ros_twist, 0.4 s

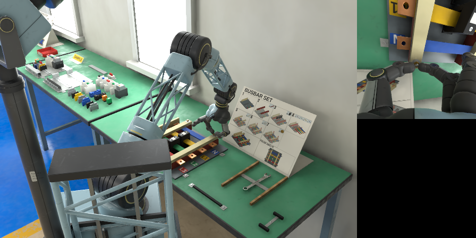R 673 -435 73, 16 14 -98, 75 62 21, 6, tips 0 -15 157, 30 113 166, 0 14 161, -30 113 167. Base. Camera -883 -93 1066, 86 -9 -49, -13 -99 -4

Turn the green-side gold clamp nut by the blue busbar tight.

twist: {linear: {x: -0.001, y: 0.001, z: 0.000}, angular: {x: 0.00, y: 0.02, z: -1.76}}
gripper: {position: 0.000}
thumb: {thumb_x: 0.000, thumb_y: 0.000, thumb_z: 0.000}
index: {index_x: 0.000, index_y: -0.024, index_z: 0.015}
middle: {middle_x: 0.000, middle_y: 0.000, middle_z: 0.000}
ring: {ring_x: 0.000, ring_y: -0.019, ring_z: 0.011}
cmd_vel: {linear: {x: 0.000, y: 0.000}, angular: {z: 0.000}}
